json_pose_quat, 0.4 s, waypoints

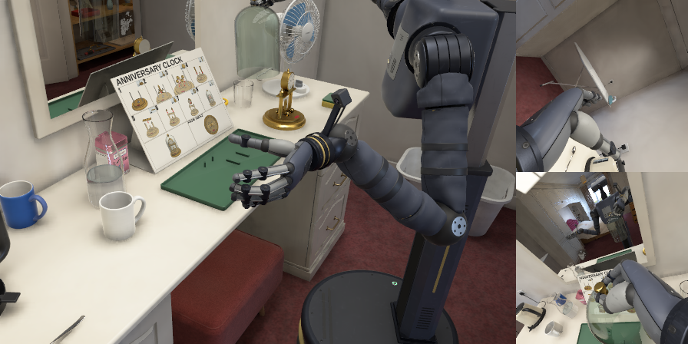R 501 -258 464, 50 74 -45, 82 -57 -2, 0, tips 17 40 122, 16 55 124, 6 45 63, -10 43 56, -22 41 51. L 447 561 390, 97 20 12, 19 -98 10, 96, tips 15 12 123, 21 -106 124, 4 -106 125, -13 -107 122, -28 -104 102. Camera 372 1229 762, 5 -86 -51, -99 -9 5
{"right": {"position": [0.501, -0.258, 0.464], "rotation": [0.252, -0.758, -0.390, -0.458], "gripper": 0.000, "thumb": [0.017, 0.040, 0.122], "index": [0.016, 0.055, 0.124], "middle": [0.006, 0.045, 0.063], "ring": [-0.010, 0.043, 0.056], "little": [-0.022, 0.041, 0.051]}, "left": {"position": [0.447, 0.561, 0.390], "rotation": [0.039, -0.656, -0.103, -0.747], "gripper": 0.096, "thumb": [0.015, 0.012, 0.123], "index": [0.021, -0.106, 0.124], "middle": [0.004, -0.106, 0.125], "ring": [-0.013, -0.107, 0.122], "little": [-0.028, -0.104, 0.102]}}

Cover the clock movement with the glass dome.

{"right": {"position": [0.432, -0.389, 0.460], "rotation": [0.215, -0.787, -0.307, -0.490], "thumb": [0.019, 0.062, 0.112], "index": [0.021, 0.032, 0.112]}, "left": {"position": [0.446, 0.562, 0.390], "rotation": [0.039, -0.656, -0.104, -0.747]}}
